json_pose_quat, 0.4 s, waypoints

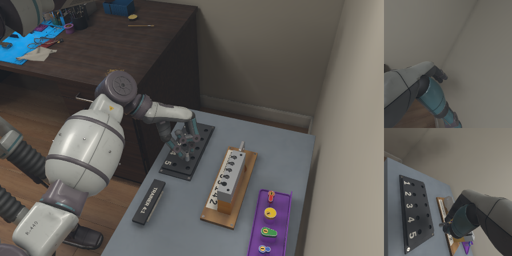R 652 41 933, 33 -28 -90, 79 60 11, 0, tips 21 45 153, 25 70 155, 9 54 85. L 613 532 1297, 78 -26 -57, -23 -96 14, 119, tips 21 13 152, 30 -130 154, 6 -130 154. Camera 884 -542 1642, -24 67 -71, 96 28 -6
{"right": {"position": [0.652, 0.041, 0.933], "rotation": [0.217, 0.443, 0.868, -0.050], "gripper": 0.000, "thumb": [0.021, 0.045, 0.153], "index": [0.025, 0.070, 0.155], "middle": [0.009, 0.054, 0.085]}, "left": {"position": [0.613, 0.532, 1.297], "rotation": [0.114, 0.883, -0.070, 0.449], "gripper": 0.119, "thumb": [0.021, 0.013, 0.152], "index": [0.030, -0.130, 0.154], "middle": [0.006, -0.130, 0.154]}}

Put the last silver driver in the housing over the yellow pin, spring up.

{"right": {"position": [0.712, -0.009, 0.985], "rotation": [0.216, 0.444, 0.868, -0.051], "thumb": [0.023, 0.055, 0.150], "index": [0.026, 0.060, 0.152], "middle": [0.009, 0.054, 0.080]}, "left": {"position": [0.614, 0.531, 1.297]}}
